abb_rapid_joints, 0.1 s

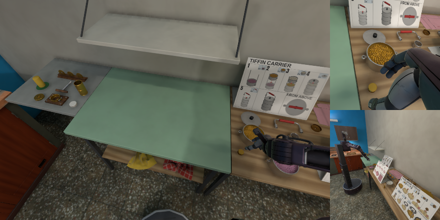R joints 78 84 -127 115 16 -46 143, 378 -391 167, 24 30 -92, 50 -86 -15, 45, tips 13 10 104, 20 68 105, 5 68 105, -9 34 56, -18 33 50. Torso joints 863. Base. Camera 125 -10 758, 62 -5 -78, -8 -100 0
MoveAbsJ [78.4,84.1,-126.6,114.5,16.1,-46.0,143.1], vmax, fine, tool0;
g_MoveTo 45.0;
Set_thumb [12.6,10.4,104.3];
Set_index [19.6,67.8,105.4];
Set_middle [5.4,68.3,104.8];
Set_ring [-8.6,33.6,55.7];
Set_little [-18.2,33.0,49.8];
Set_torso [862.9];
Set_base [0.0,0.0,0.0];

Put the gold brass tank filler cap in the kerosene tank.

MoveAbsJ [72.9,78.1,-121.4,111.6,21.5,-56.5,147.3], vmax, fine, tool0;
Set_thumb [12.7,10.2,104.3];
Set_index [19.6,68.0,105.4];
Set_middle [5.4,68.5,104.9];
Set_ring [-8.6,33.6,54.8];
Set_little [-18.0,33.0,49.6];
